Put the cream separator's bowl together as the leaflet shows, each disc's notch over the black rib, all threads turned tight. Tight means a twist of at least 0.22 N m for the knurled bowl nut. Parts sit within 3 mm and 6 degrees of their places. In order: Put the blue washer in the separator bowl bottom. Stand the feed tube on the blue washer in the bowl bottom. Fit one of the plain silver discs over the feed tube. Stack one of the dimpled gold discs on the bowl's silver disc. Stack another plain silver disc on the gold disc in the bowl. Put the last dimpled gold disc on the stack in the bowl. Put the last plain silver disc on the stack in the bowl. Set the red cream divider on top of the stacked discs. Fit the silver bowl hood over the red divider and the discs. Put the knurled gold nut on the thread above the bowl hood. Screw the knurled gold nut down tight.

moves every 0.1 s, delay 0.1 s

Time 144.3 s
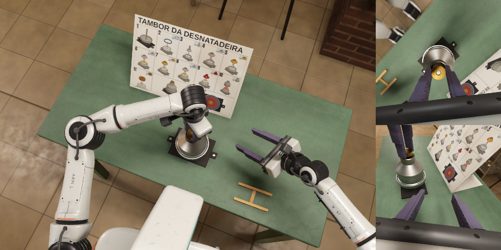C569 R546768344442559557571500571070e618718238 L501762346500600500447500585040e430709328

L500499501500500500500
L501500500500496500500
L501500499500490500500
L500500499500476500500
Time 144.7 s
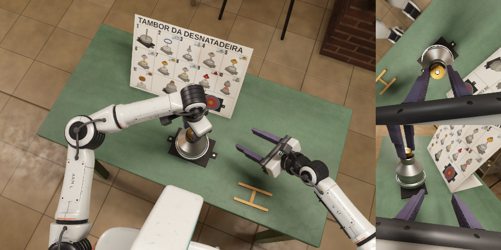C569 R546768344442559557571500571070e618718238 L501762346500600500441500581046e430708328

L500500500500457500500
L500501500500445500500e499492498
L500500500500441500500
L500500500500440500500
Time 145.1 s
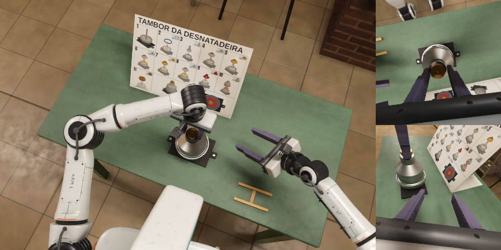C569 R546768344442559557571501571070e618718238 L501762346499600500402499520046e430706327

L500500500501440499500
L500501500500441499500
L500500500500441500500
L500500500500440500500
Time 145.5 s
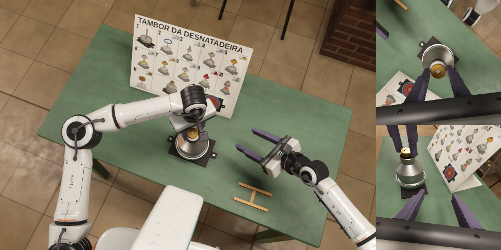C569 R546768344442559557571500571070e618718238 L501762346499600500423500436046e430704327

L501500500500440500500
L500500500500441499500
L500500500500441499500e499490497
L500500500500441500500
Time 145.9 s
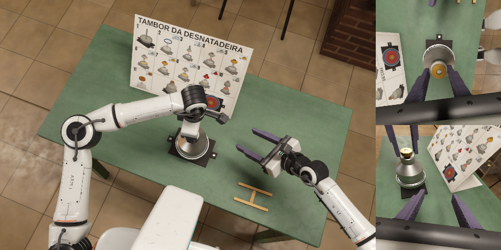C569 R546768344442559557571500571070e618718238 L501762346500600500501500400046e429701326

L500499500500441500500
L500500500501441500500
L500500500501440500500
L500500500500440500500
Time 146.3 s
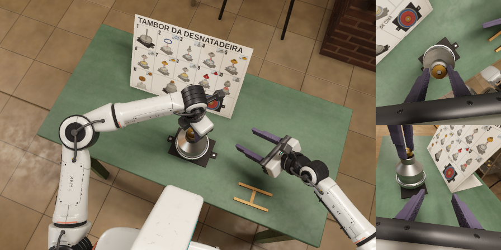C569 R546768344442559557571500571070e618718238 L501762346499600501579501438046e430697324

L500500500500441499500
L500501500500441499500
L500500500500441500500e500487494
L500500500500450500500
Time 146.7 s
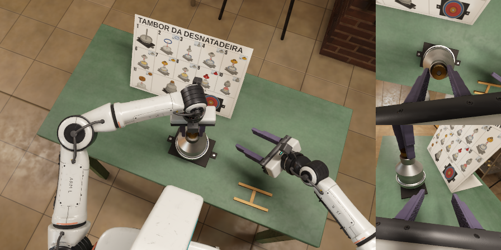C569 R546768344442559557571500571070e618718238 L501762346500600500598500522046e430693323

L500499500500467500500
L500500500500483500500
L500500500500493500500
hold
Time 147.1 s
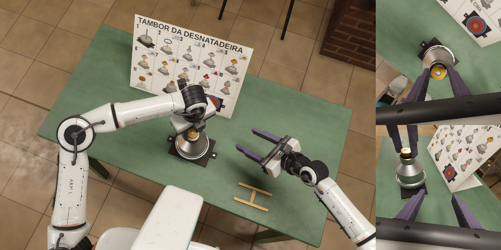C569 R546768344442559557571500571070e618718238 L501762346500600500585500552046e430691322

hold
hold
L500500500500501500460
L500500500500500500460
L500500500500500500460
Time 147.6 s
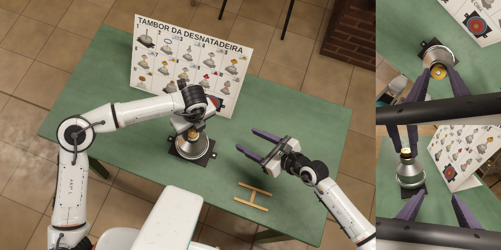C569 R546768344442559557571500571070e618718238 L501762346500600500585500552046e430691322

hold
L500500500500500500463
hold
L500500500500507500500
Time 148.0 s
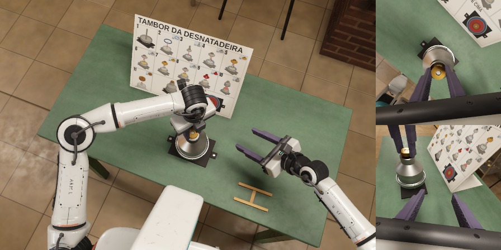C569 R546768344442559557571500571070e618718238 L501762346500600500585500552035e430691322

L500500500500521500500
L500500500500536500500
L500500500500549500500
L499500500500557500500
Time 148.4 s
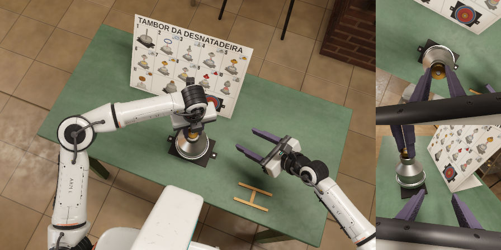C569 R546768344442559557571501571070e618718238 L501762346500600500600500505034e430694323

L499500500500559500500
L499500500500559501500
L499500500500559501500
L499500500500559501500
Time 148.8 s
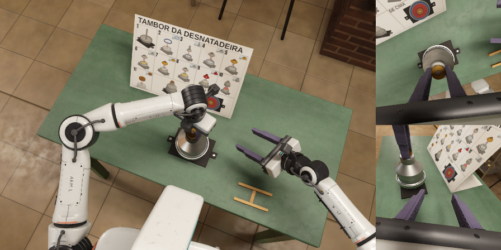C569 R546768344442559557571501571070e618718238 L502762346500600500567500426034e430699325

L498500501500560501500
L498500501500560501500e499504501
L498500501500559501500
L498500501501553501500
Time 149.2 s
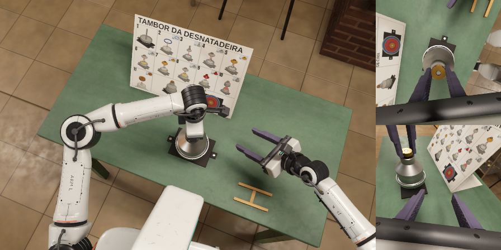C569 R546768344442559557571500571070e618718238 L502762346500600500484500401034e430701326

L498500502501543501500
L498500502501536501500
L498500502501533500500
L498500502501531500500
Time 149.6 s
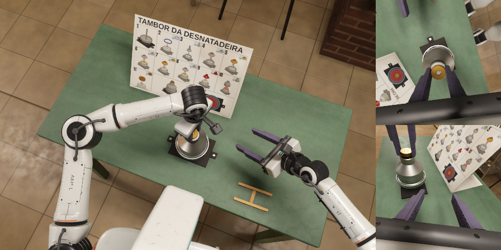C569 R546768344442559557571500571070e618718238 L502762346500600500432500426034e429704327

L498500502501529501500
L498500502501527501500
L499500502500525500500
L500500500500519500500
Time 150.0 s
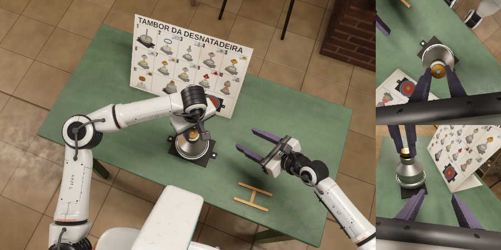C569 R546768344442559557571501571070e618718238 L501762347500600500410500457036e429705327

L500500499500510500500
hold
hold
L500500499500510500500
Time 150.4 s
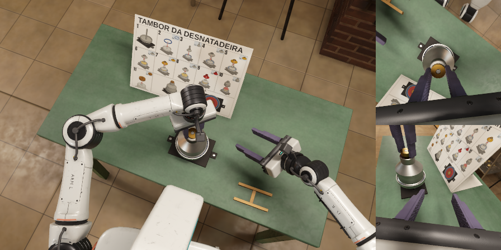C569 R546768344442559557571501571070e618718238 L501762347500600501406500465035e429705327

L500500499500519500500
L499500500500514500500
L499500500
hold
